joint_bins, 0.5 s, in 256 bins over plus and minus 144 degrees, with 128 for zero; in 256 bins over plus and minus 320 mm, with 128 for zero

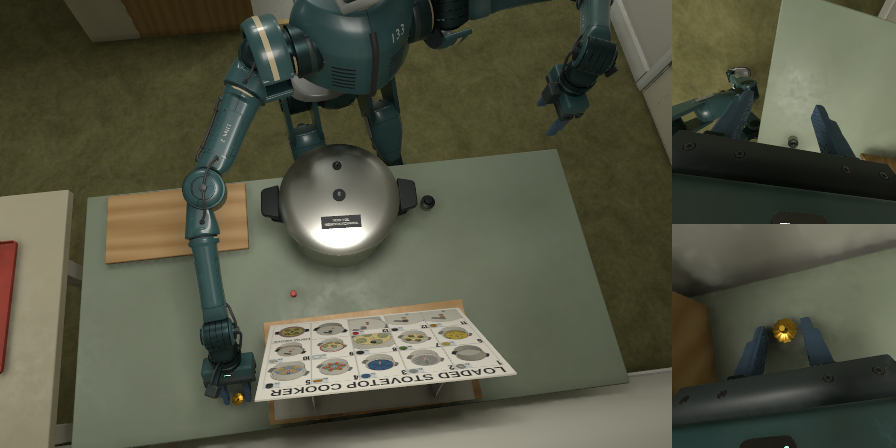R joints 75 45 -93 35 -87 36 5, 678 -534 800, 59 -14 -80, -23 -97 0, 39. L joints 123 78 -103 116 -76 104 -65, 359 359 1022, 0 0 -100, 97 -24 0, 70. Torso joints 336. Base. Camera 746 -326 1962, -31 13 -94, 36 93 1

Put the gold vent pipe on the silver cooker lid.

128 128 128 128 127 128 129 34 128 128 128 128 128 128 128 161 128 128 128 128
